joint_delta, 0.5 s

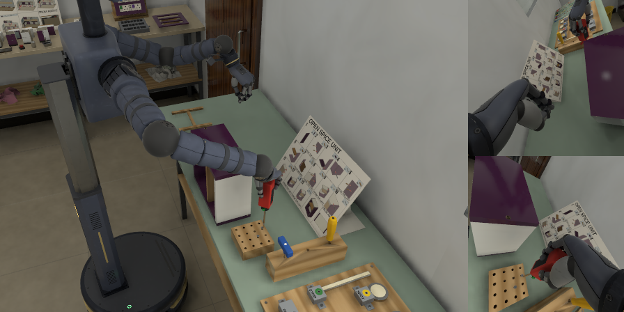R joints 43 95 -72 87 139 -45 -78, 399 -537 1096, 0 1 -100, 74 67 0, 26, tips 11 27 123, 24 59 123, 0 77 126, -16 76 122, -28 65 109. L joints 60 -1 -53 81 53 -80 -2, 534 -143 1204, -2 1 -100, -42 91 1, 0, tips 14 -42 118, 24 -47 124, 5 -47 124, -10 -42 58, -22 -41 52. Torso joints 926. Base. Camera -183 -1413 2086, 37 69 -63, 88 -47 1

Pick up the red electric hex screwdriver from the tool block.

R497496495499504508493485t508542479i497489496m505471488r503487497l500500500 L500501500502500500500500t501487493i498507496m498507495r500498497l500498497 B500500500
